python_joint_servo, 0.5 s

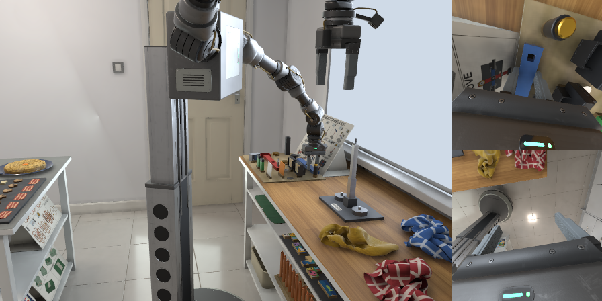R joints -28 138 27 110 -64 34 113, 460 -420 558, 0 0 -100, 48 -88 0, 110. L joints 58 48 -125 44 -29 20 -143, 431 613 33, 0 -1 -100, -92 -38 0, 31. Torso joints 929. Base. Camera 420 -1325 629, -22 94 -26, 97 23 0
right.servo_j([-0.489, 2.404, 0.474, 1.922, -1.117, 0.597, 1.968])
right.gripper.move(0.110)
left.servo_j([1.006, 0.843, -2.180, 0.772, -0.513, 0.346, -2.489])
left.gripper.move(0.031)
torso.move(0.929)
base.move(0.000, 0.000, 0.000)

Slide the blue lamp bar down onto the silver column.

right.servo_j([-0.491, 2.405, 0.473, 1.919, -1.117, 0.597, 1.966])
left.servo_j([1.344, 1.057, -2.179, 1.242, -0.763, 0.131, -2.470])
left.gripper.move(0.000)
